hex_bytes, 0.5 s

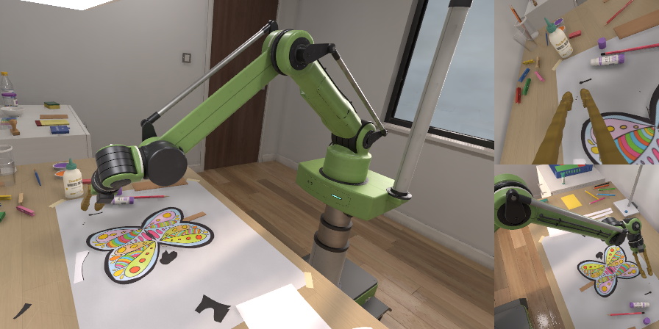R -396 439 711, -51 71 48, 81 23 54, 16. Camera 1263, 4 35 93, 99 -11 0

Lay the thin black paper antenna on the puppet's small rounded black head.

7DC88589C6708455E0D4A
